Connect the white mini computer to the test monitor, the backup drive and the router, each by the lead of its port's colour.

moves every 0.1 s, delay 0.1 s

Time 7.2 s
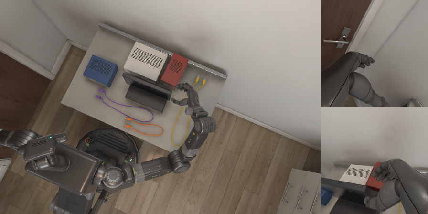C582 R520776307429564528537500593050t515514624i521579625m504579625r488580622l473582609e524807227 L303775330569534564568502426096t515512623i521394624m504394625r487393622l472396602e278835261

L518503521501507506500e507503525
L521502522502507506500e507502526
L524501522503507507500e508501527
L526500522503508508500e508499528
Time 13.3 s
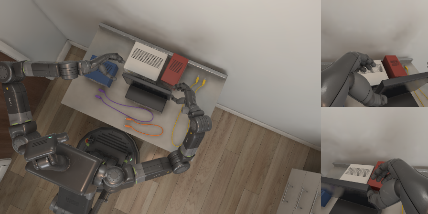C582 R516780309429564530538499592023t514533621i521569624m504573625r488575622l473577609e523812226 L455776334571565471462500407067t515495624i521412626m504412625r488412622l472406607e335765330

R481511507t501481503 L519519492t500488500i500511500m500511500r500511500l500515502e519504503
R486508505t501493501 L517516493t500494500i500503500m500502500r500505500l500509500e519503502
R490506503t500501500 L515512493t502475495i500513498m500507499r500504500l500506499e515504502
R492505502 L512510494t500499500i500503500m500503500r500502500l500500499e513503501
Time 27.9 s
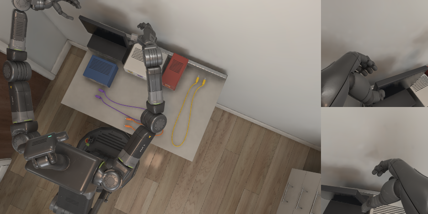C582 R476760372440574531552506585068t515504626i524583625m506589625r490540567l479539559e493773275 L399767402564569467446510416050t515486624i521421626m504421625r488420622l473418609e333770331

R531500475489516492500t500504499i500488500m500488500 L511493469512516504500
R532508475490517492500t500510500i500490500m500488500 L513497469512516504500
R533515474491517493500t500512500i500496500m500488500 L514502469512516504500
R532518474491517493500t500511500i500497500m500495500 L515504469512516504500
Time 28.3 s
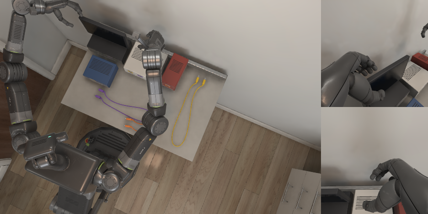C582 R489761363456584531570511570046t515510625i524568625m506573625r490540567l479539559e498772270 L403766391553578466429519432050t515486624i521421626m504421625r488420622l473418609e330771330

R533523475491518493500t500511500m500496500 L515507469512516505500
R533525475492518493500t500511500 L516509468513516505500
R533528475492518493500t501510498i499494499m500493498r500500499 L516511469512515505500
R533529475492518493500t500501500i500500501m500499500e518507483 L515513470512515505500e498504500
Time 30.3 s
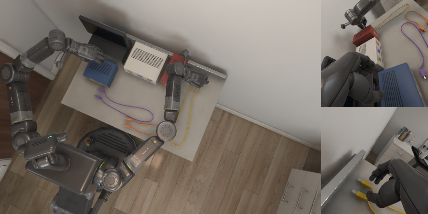C582 R558829337525597506591479465024t515527624i524567626m506566625r490540566l478539560e506788265 L417796352505600499401506515050t515486624i521421626m504421625r488420622l473418609e327781331

hold
hold
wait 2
R499499499
R498499499 L499499500
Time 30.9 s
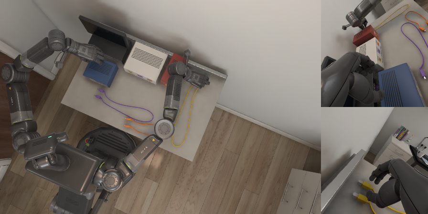C582 R559830337525597506591478464024t515527624i524567626m506566625r490540566l478539560e506788266 L417796352506600499401506515050t515486624i521421626m504421625r488420622l473418609e327781331

L499499501
hold
hold
L499499499
hold
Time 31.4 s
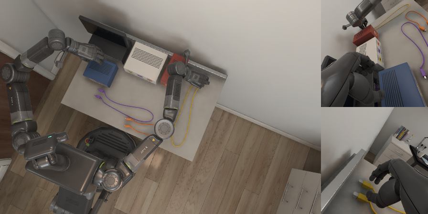C582 R558830337525597506591478464024t515527624i524567626m506566625r490540566l478539560e506788266 L417796353506600499401506515050t515486624i521421626m504421625r488420622l473418609e327781331

R500499498
R507503494500498499500
R514508489501496499500
R517513488501496499500
R513514492501497499500
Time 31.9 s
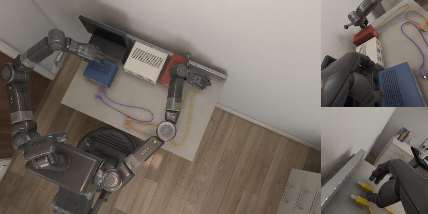C582 R563833334526596507592478467024t515527624i524567626m506566625r490540566l478539560e510790261 L417796353506600499401506515050t515486624i521421626m504421625r488420622l473418609e327781331

R507514497
R502512500500499500500
R500507500
hold
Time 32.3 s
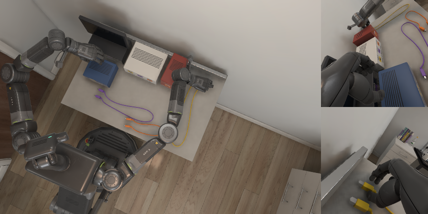C582 R565837334526596508592477469023t515529624i524567626m506566625r490540566l478539560e510792261 L417796353506600499401506514050t515486624i521421626m504421625r488420622l473418609e327781331

R500502499t500498501
Rt500497501
hold
Rt500503501i500494500m500495500
R500501499
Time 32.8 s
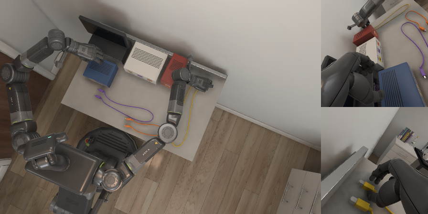C582 R565837334526596508592478469023t515529624i524567626m506566625r490540566l478539560e510792261 L417796353506600499401506514050t515486624i521421626m504421625r488420622l473418609e327781331

R500500499t500504500i500494500m500495500
Rt500505500i500494500m500495500
Ri500494500m500495500
Rt500499500i500499499m500495500
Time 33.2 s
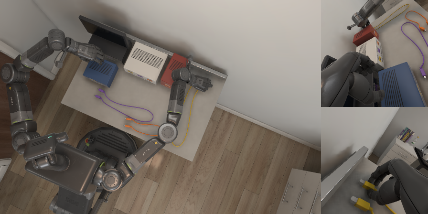C582 R565837335526596508592478469011t515534625i524559626m506559625r490540566l478539560e510792261 L417796353506600499401506515050t515486624i521421626m504421625r488420622l473418609e327781331

R500500498t501510497i498492498m500496498r500500499
Rt504533484i496482492m499486492r500500497l501500498
Rt508549468i494473486m498478485
Rt510552462i493469483m498475483r500500497l501500497
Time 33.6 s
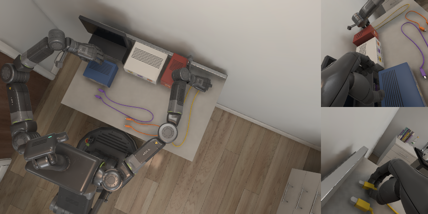C582 R565838334526596508592478469006t514536624i524557626m506556624r490540564l479539558e510792261 L417796353506600499401506515050t515486624i521421626m504421625r488420622l473418609e327781331

Rr500500497
Rr500500497l501500497
Rt510551462i492468482m497474484r500500497
Rr500500497l500500498
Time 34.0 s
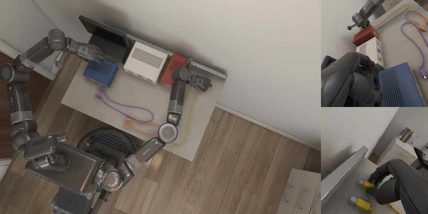C582 R565838334526596508592477469004t514538623i525557626m507556624r490540561l479539555e510792261 L417796353506600499401506515050t515486624i521421626m504421625r488420622l473418609e327781331

Rt511551462r500501497l500500498
hold
Rt511552462i492468482m497474483r500501498l500501498
Rt511551463i492470483l500501499
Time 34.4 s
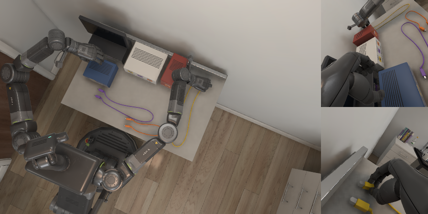C582 R565837334526596508592477469003t513538623i524556626m507555624r490541557l479539552e510792261 L417796353506600499401506514050t515486624i521421626m504421625r488420622l473418609e327781331

Rt508541476i494477489m498483490r500500501l500500501
Rt504514495i498495497m499499498r499501504l500500503
Rt502492501i499508499m500510501r500499505l500499507
Rt502489501i499510499m500512501
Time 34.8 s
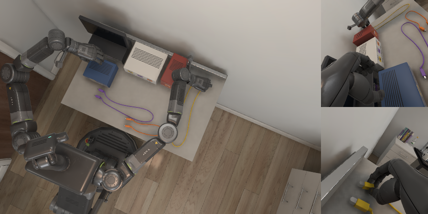C582 R565838334526596508592477469007t514537623i525560626m506558624r490541561l478539556e510792261 L417796353506600499401506514050t515486624i521421626m504421625r488420622l473418609e327781331

Rt501487501i499509499m500512502r500498504
Ri499505500m500504501r500500502
Rt500492501i499501500r500500502
Rt500493501i500499501m500498500r500500502
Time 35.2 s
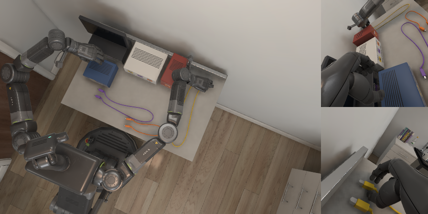C582 R565837334526596508592477469025t515528623i523567625m507568626r490540565l478539559e510792261 L417796353506600499401506515050t515486624i521421626m504421625r488420622l473418609e327781331

Rr500500502
hold
Rt500494502
R499499499
R498494499
R497488499
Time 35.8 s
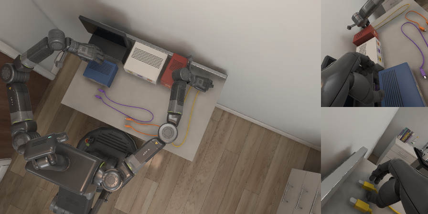C582 R565837334526596508592478469028t515524625i524567626m506567625r490540566l478539559e510791261 L417796353506600499401506514050t515486624i521421626m504421625r488420622l473418609e327781331

R491480498t499498501
R484477497t500504500
R482480496t500505499
R485486497
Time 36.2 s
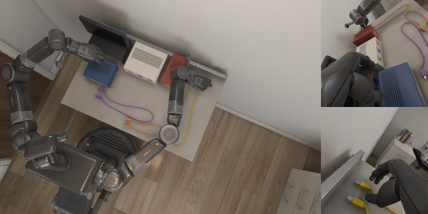C582 R560829334526596508592477469027t515525625i524567626m506567625r490540566l478539559e512788259 L417796353506600499401506515050t515486624i521421626m504421625r488420622l473418609e327781331

R491493498t500502499
hold
hold
hold
R506502500500498500500
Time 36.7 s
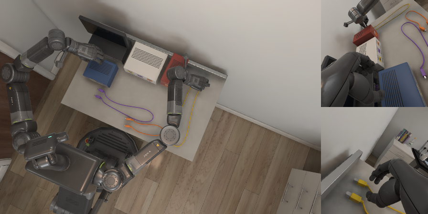C582 R558828333526596508592477469025t515527624i524567626m506567625r490540566l478539559e512787258 L417796353506600499401506514050t515486624i521421626m504421625r488420622l473418609e327781331

R512507501500496500500
R517512502500495500500
R517513503500494500500
R512513502
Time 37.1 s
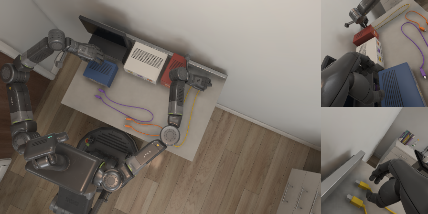C582 R563831334525596509594478474025t515527624i524567626m506567625r490540566l478539559e512789258 L417796353506600499401506515050t515486624i521421626m504421625r488420622l473418609e327781331

R506511501
R502509502
R501508501
R499506501500499500500
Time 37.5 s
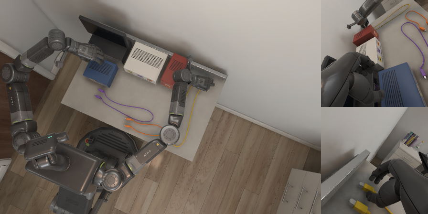C582 R566836335525596509594478476025t515527624i524567626m506567625r490540566l478539559e511791259 L417796353506600499401506515050t515486624i521421626m504421625r488420622l473418609e327781331

hold
R499500499
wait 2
Rt500503501i500494500m500495500
R500499499
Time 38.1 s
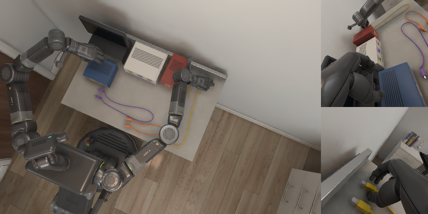C582 R566837336525596510595478477024t515528624i524567626m506567625r490540566l478539559e511791259 L417796353506600499401506514050t515486624i521421626m504421625r488420622l473418609e327781331

Rt500504500i500493500m500495500
R500499499t500506500i500493500m500495500
Rt500506500i500493500m500495500
Rt500500499i500498499m500494500
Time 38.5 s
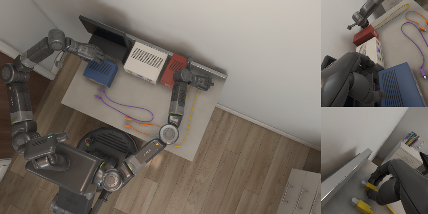C582 R566837336525596510595478477013t515532625i524559626m506560626r490540566l478539559e511791259 L417796353506600499401506514050t515486624i521421626m504421625r488420622l473418609e327781331

Rt501512496i498492497m499495497
Rt504535484i496482492m499485492r500501498l501501498
Rt508551467i494473486m498478485r500500497
Rt510554460i493470483m498475483r500500497l501500497
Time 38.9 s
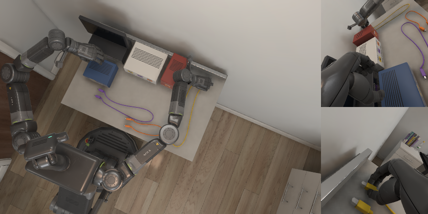C582 R566837336525596510595478477007t515534624i524556625m507557625r490540565l479540558e511791259 L417796353506600499401506515050t515486624i521421626m504421625r488420622l473418609e327781331

Rt510553461m497474483r500500497l500500498
Rr500500497l500500498
Rr500500497l500500498
Rr500500497l500501498
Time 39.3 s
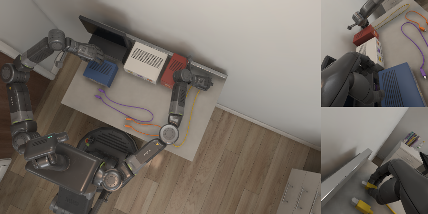C582 R566837336525596510595478477006t515536624i524557626m506557625r491540561l479540555e511791259 L417796353506600499401506515050t515486624i521421626m504421625r488420622l473418609e327781331

hold
Rr500501497l500501498
hold
Lt504498501i500496500m500499500
Ri493469482m498474482r499501499l500501498 Lt528484499i501478498m500488502r500495500
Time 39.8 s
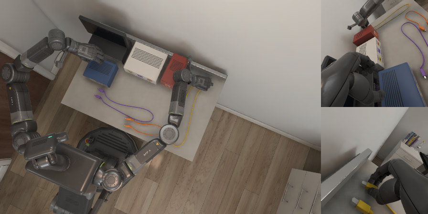C582 R566837336525596510595478477006t515536624i524557626m506557625r491541557l479541552e511791259 L417796353506600499401506515050t515486624i521421626m504421625r488420622l473418609e327781331

Lt549461487i503460490m500462499r499483500l497493498
Lt547442469i504452479m500442487r497460494l493480493
Rt509552462r500502499 Lt519434457i504465480m501446477r496448482l490470486
Lt491447462i502481486m501467479r497462481l492472482
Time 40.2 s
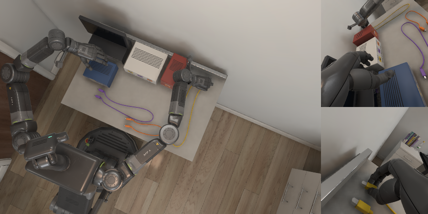C582 R566837336525596510595478477006t515536624i524556626m506557625r490542556l478542551e511791259 L417796353506600499401506514052t571438604i525373611m504369620r485388620l468403605e327781331

Lt484471479i501491491m500487489r498482487l495482485
Lt491490493i501493493m500495495r499492492l498491491
Lt494497499r499494493l499495495
R499492498 L503503501
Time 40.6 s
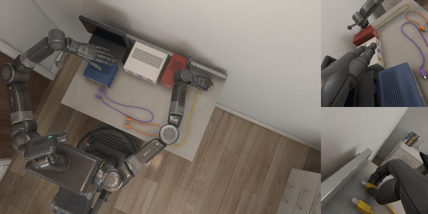C582 R566837336525596510595478477006t515536624i524556626m506557625r490543556l478542550e511791259 L417796353506600499401506514031t559398574i527357598m504347603r483358601l461379587e327781331

R498481498 L510510505t497499500
R492469492502500503500 L520519510501501500500
R482463482503501508500 L530527514
R473463471505502513500 L535533516
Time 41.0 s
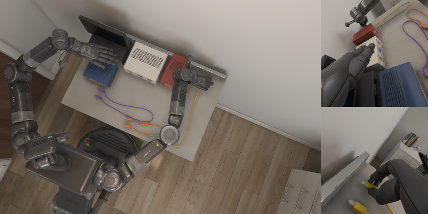C582 R564830334523597511595480476006t515536624i524556626m506557625r490543556l478542550e515787254 L422801356506600499401506515030t556396575i527356597m504347602r482355597l461377585e333783332

R467466466505502517500 L537536517
R464469463506501519500 L532538515
R462469463506501519500 L524538512
R461470464506501519500 L513533507e514513500
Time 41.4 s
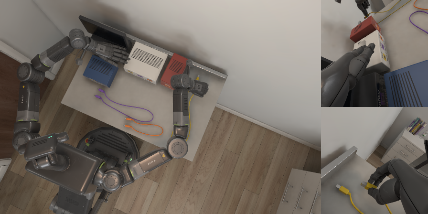C582 R551817322502598518596503474006t515536624i524556626m506557625r490543556l478542550e523782239 L436816362505600499401505516030t556396575i527356597m504347602r482355597l461377585e346790333

R460471467505501519500e510492470 L504526502
R458476476505500520500e506488479 L499520500
R456484492505498520500e502487489 L498516500500500500500
R453490507505496521500e498490503 L498514500
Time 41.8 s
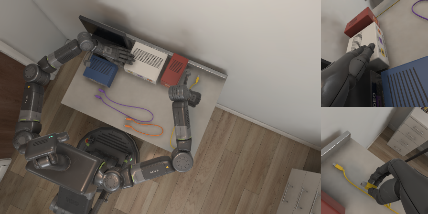C582 R537808312481595525593525474006t515536624i524556626m506557625r490543556l478542550e526780231 L439825363505600500401505515030t556396575i527356597m504347602r482355597l461377585e346793333

R452496515504496521500 L498514500
R452499518504497522500 L497515500
R451502517504498522500 L497517500i500499499r500501501
R451503516504500521500 L498520499i500500499r500501502
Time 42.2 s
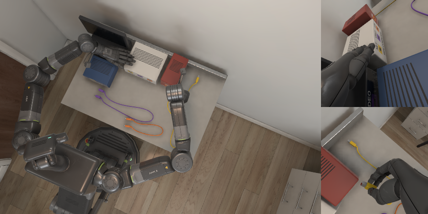C582 R518806316455585529584551480006t515536624i524556626m506557625r490543556l478542550e525778233 L438829364507600500401507515033t556396575i527355595m505343597r482354596l461377585e345795333

R451505516503503521500 L498522499r500503504
R452509515502505521500 L499522500m499505507r500503505
R453511514502506520500 L500520502i500503504m499508511r500503504
R454513513503506520500 L502518505m499509512r499504506
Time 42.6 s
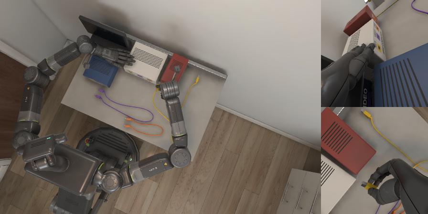C582 R495808323433565535563576480006t515536624i524556626m506557625r490543556l478542550e523784238 L438832364513599500402513515036t556396575i528352591m505339592r483350591l461377585e343799332

R454515514504506520500 L504516508i499505505m498510513
R454518515505506520500 L505517511i497505505m496511514r497505506
R455522517506505520500 L505516513i496505505m495512514
R457525519508504519500 L504516512i495506506m495513515r497506507
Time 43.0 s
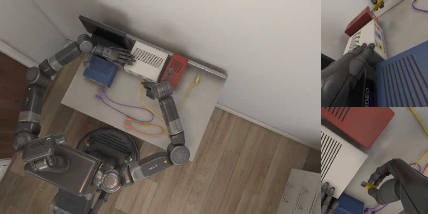C582 R476813328422543544539590481006t515536624i524556626m506557625r490543556l478542550e522793240 L440832367515599500403515517035t556396575i530352591m507340594r483351592l461377586e348800332

R458528520510504518500 L502516510i495505505m494514516r497507508l498499499
R464529520509503515500 L500516507i495505504r497508509l497499499
R474529518508503512500 L497517503i494504504m493515516r497509509
R486526515505502507500 L496517501i494504503m492516517r497510510l497499498
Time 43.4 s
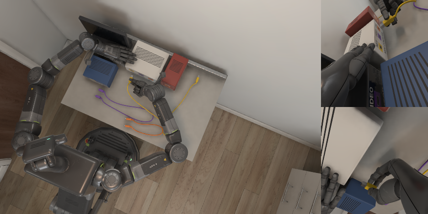C582 R460823336417519552517598490006t515536624i524556626m506557625r490543556l478542550e520805241 L441832368515599500403515519035t556396575i528353592m508341595r483352594l461378586e349799332

R495522511 Li496504503m492517517r496509510
R500515508501500501500 Li497505505m492518518r497508509l499499498
Li498506506m492519519r497509510l499499498
R501502502 Li499506507m492519519r498510511l500500499
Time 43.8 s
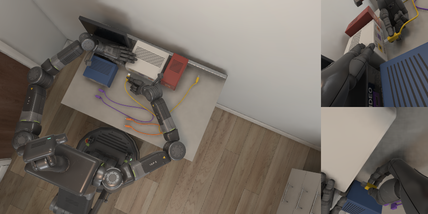C582 R458830339416513553512599494006t515536624i524556626m506557625r490543556l478542550e519809241 L441832367515599500403515519034t556396575i525354592m506342595r482353594l459377585e349799332

Lm492520520r498511511
Li500506507m492521520r498511512
Li500506508m492521520r498511512l501500501
Li501506508m492521520r499511512
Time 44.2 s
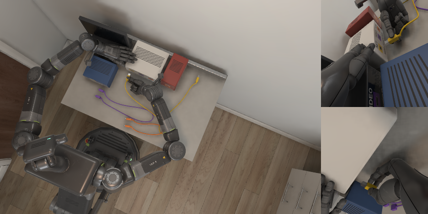C582 R458830339416513553512599494006t515536624i524556626m506557625r490543556l478542550e519809241 L441831367516599501403515518032t556396575i525355594m506343597r482354596l460377584e348799332

R501501503 Lm491522521
R501501504 Li501507508m491522521r499510510
R501501504 Lm491523521
R500501503 Li502507508m491525522
Li502507508m491526522r499510509
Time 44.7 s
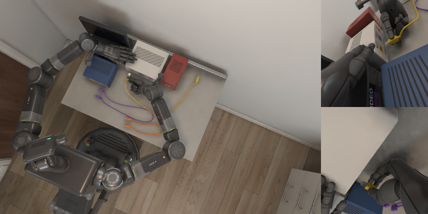C582 R458830340416513553512599494006t515536624i524556626m506557625r490543556l478542550e518809242 L441831367516599501403516518031t556396575i525356596m505344599r482355598l460377585e348799332

Li502507508m491526522
Li502506507m491526522
R500501503499501500500 Lm490526522
R501501507498502499500 Li503506506m490527521
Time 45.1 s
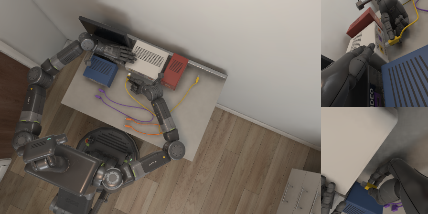C582 R458831340417513554512599494006t515536624i524556626m506557625r490543556l478542550e518809242 L441831367516599500403516518030t556396575i525357598m505346601r482357599l460377585e348799332

R502502510498502499500 Li503505505m490526521
R503502511497503499500 Li503505505r500508507
R503502509497503499500 Lm490527521r500506506
hold
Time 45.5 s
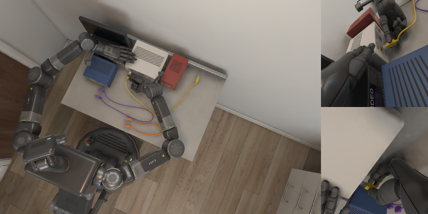C582 R459831343419516556513599490006t515536624i524556626m506557625r490543556l478542550e517808245 L441831367517599500403516518030t556396575i526357598m505346601r482357599l460377585e348799332

Li504504505
R500501502 Li504504504
Lr500506506
Rt511552463m498473482
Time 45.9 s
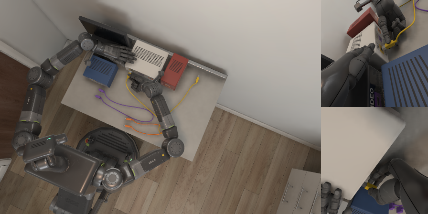C582 R459831343419517556513599490006t515536624i524556626m506557625r490543556l478542550e517808245 L441831367517599500403516518030t556396575i527358598m505346601r482357599l460377585e348799332

R501500503497500502500 Lm490528521r500505505
R501499504495500503500 Li503503503m489528521
R502499507
R502500508499501501500 Li503503502r501504504
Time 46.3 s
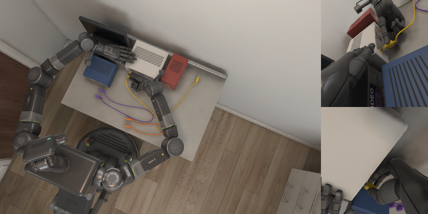C582 R459831344419517556511598486006t515536624i524556626m506557625r490543556l478542550e516808247 L441831367517599500403516518029t556396575i527358599m505347602r482357600l460377585e348799332

R502501508501501502500 Li503503502r501503504
R503501506502501503500 Li503503501
R503500506500501500500 Li503502501r501502503
R503499506498501495500 Li503502500r501503503
